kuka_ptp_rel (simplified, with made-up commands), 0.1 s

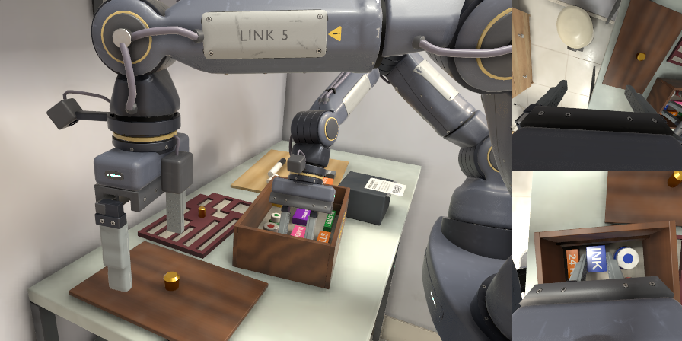R joints -5 51 36 98 -37 40 -29, 438 103 39, 2 44 -90, 100 -4 0, 33. L joints 4 36 -12 54 -13 86 -13, 562 379 176, 0 0 -100, 0 -100 0, 110. Torso joints 369. Base. Camera 361 716 416, 23 -91 -35, -96 -26 5

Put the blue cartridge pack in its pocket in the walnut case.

R: PTP_REL {A1 2.17, A2 -0.21, A3 1.46, A4 1.16, A5 0.68, A6 -2.04, A7 -1.40}
R: GRIP(30.3)
